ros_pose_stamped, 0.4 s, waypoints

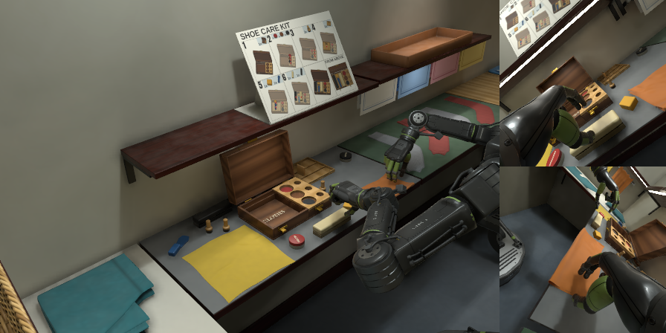R 502 -149 26, 0 7 -100, -1 100 7, 39, tips 14 20 124, 24 74 125, 6 74 125, -10 40 66, -21 39 59. L 465 220 91, 49 -8 -87, -86 12 -50, 52, tips 15 -13 124, 24 -80 125, 6 -80 125, -10 -40 66, -21 -39 60. Base. Camera -309 1176 913, 69 -54 -48, -64 -77 -6
right_pose: {position: {x: 0.5017, y: -0.1492, z: 0.0262}, orientation: {x: -0.004, y: 0.999, z: 0.036, w: 0.002}}
right_gripper: {position: 0.0393}
right_thumb: {thumb_x: 0.0145, thumb_y: 0.0197, thumb_z: 0.1237}
right_index: {index_x: 0.0239, index_y: 0.0741, index_z: 0.1249}
right_middle: {middle_x: 0.0064, middle_y: 0.0740, middle_z: 0.1250}
right_ring: {ring_x: -0.0099, ring_y: 0.0403, ring_z: 0.0662}
right_little: {little_x: -0.0214, little_y: 0.0393, little_z: 0.0592}
left_pose: {position: {x: 0.4655, y: 0.2195, z: 0.0910}, orientation: {x: -0.634, y: 0.729, z: -0.198, w: 0.165}}
left_gripper: {position: 0.0520}
left_thumb: {thumb_x: 0.0148, thumb_y: -0.0133, thumb_z: 0.1242}
left_index: {index_x: 0.0236, index_y: -0.0801, index_z: 0.1254}
left_middle: {middle_x: 0.0064, middle_y: -0.0804, middle_z: 0.1255}
left_ring: {ring_x: -0.0101, ring_y: -0.0400, ring_z: 0.0658}
left_little: {little_x: -0.0214, little_y: -0.0388, little_z: 0.0595}
base: {forward: 0.0000, left: 0.0000, turn_left: 0.000}

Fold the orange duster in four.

right_pose: {position: {x: 0.5022, y: -0.1499, z: 0.0161}, orientation: {x: 0.002, y: 0.999, z: 0.036, w: 0.002}}
right_gripper: {position: 0.0395}
right_thumb: {thumb_x: 0.0146, thumb_y: 0.0196, thumb_z: 0.1238}
right_index: {index_x: 0.0239, index_y: 0.0742, index_z: 0.1249}
right_middle: {middle_x: 0.0064, middle_y: 0.0741, middle_z: 0.1250}
right_ring: {ring_x: -0.0101, ring_y: 0.0405, ring_z: 0.0664}
right_little: {little_x: -0.0209, little_y: 0.0394, little_z: 0.0589}
left_pose: {position: {x: 0.4653, y: 0.2195, z: 0.0910}, orientation: {x: -0.637, y: 0.729, z: -0.192, w: 0.161}}
left_gripper: {position: 0.0522}
left_thumb: {thumb_x: 0.0148, thumb_y: -0.0136, thumb_z: 0.1242}
left_index: {index_x: 0.0235, index_y: -0.0802, index_z: 0.1253}
left_middle: {middle_x: 0.0063, middle_y: -0.0801, middle_z: 0.1247}
left_ring: {ring_x: -0.0102, ring_y: -0.0399, ring_z: 0.0658}
left_little: {little_x: -0.0208, little_y: -0.0389, little_z: 0.0593}
base: {forward: -0.0002, left: 0.0002, turn_left: 0.000}
